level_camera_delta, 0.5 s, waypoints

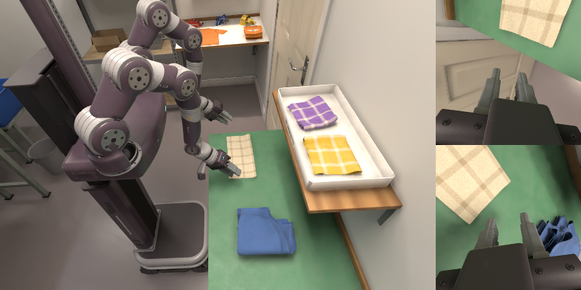R 11 816 597, 67 73 -8, 65 -65 -40, 36. L -6 818 934, 72 70 3, -70 72 -1, 26. Base. Camera 1653, -5 73 68, 100 7 0

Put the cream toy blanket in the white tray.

R502491527520532512509 L498470516499500512504 B500500500
